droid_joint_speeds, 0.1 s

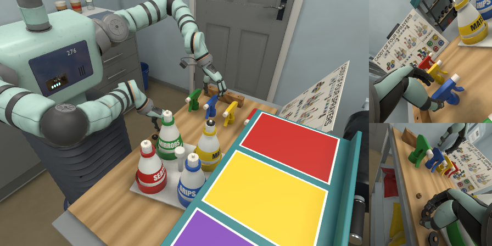R joints 93 10 -93 104 63 -84 116, 351 162 27, 0 0 -100, 82 58 0, 20, tips 12 21 105, 21 53 105, 5 54 105. L joints 40 99 -42 126 76 -59 72, 454 360 121, 0 0 -100, -100 0 0, 45, tips 12 -11 105, 20 -68 106, 6 -68 105. Torso joints 231. Base. Camera 792 -306 607, -44 61 -66, 82 57 -2

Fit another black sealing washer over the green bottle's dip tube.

[0.00, 0.00, 0.00, 0.00, 0.00, 0.00, 0.00, 0.80, 0.000, 0.000, 0.000, 0.000, 0.000, 0.000, 0.000, 0.000, 0.000, 0.00, 0.00, 0.00, 0.00, 0.00, 0.00, 0.00, 0.45, 0.000, 0.000, 0.000, 0.000, 0.000, 0.000, 0.000, 0.000, 0.000, 0.000, 0.000, 0.000, 0.00]
